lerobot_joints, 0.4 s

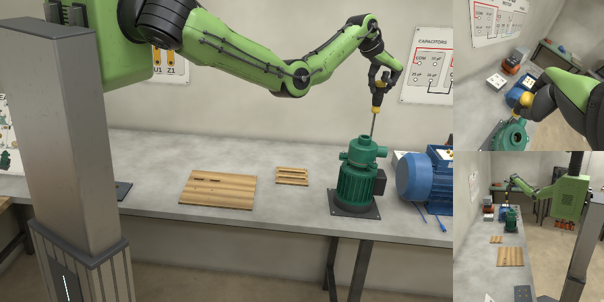R joints 53 26 61 -81 38, 690 -450 387, 12 7 -99, 62 -78 2, 14, tips 15 26 124, 15 63 125, 6 45 63, -10 43 56. Torso joints 923. Base. Camera -530 -760 767, 72 52 -46, 60 -80 2
{"j1.pos": 53.1, "j2.pos": 26.1, "j3.pos": 60.8, "j4.pos": -80.7, "j5.pos": 37.5, "grip.pos": 14, "thumb_x.pos": 14.9, "thumb_y.pos": 25.6, "thumb_z.pos": 124.3, "index_x.pos": 15.4, "index_y.pos": 63.3, "index_z.pos": 125.4, "middle_x.pos": 6.4, "middle_y.pos": 45.2, "middle_z.pos": 62.7, "ring_x.pos": -10.0, "ring_y.pos": 43.0, "ring_z.pos": 55.8, "t1.pos": 923.5, "forward.pos": 0.0, "left.pos": 0.0, "turn_left.pos": 0.0}

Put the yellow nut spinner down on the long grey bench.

{"j1.pos": 55.4, "j2.pos": 25.8, "j3.pos": 57.1, "j4.pos": -80.0, "j5.pos": 36.9, "grip.pos": 0, "thumb_x.pos": 16.8, "thumb_y.pos": 43.3, "thumb_z.pos": 119.3, "index_x.pos": 18.1, "index_y.pos": 46.3, "index_z.pos": 119.4, "middle_x.pos": 6.4, "middle_y.pos": 45.0, "middle_z.pos": 62.2, "ring_x.pos": -10.0, "ring_y.pos": 43.0, "ring_z.pos": 55.8, "t1.pos": 923.5, "forward.pos": 0.0, "left.pos": 0.0, "turn_left.pos": 0.0}
